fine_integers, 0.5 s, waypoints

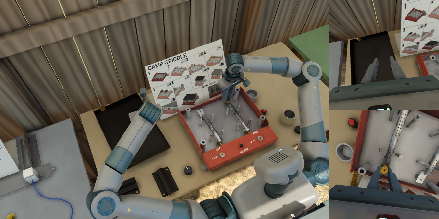R 569 -106 73, 0 0 -100, -20 98 0, 25. L 567 339 194, 58 0 -82, 0 -100 0, 41. Base. Camera -149 462 1239, 55 -18 -82, -37 -93 -5
56903,-10587,7251,-3126,31228,-10,2510,56721,33873,19368,-29922,44,-9477,4084,0,0,0

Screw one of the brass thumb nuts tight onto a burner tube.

56782,-10496,7256,15677,27230,19,1932,56691,33848,19402,-29928,40,-9487,4084,-4,4,2
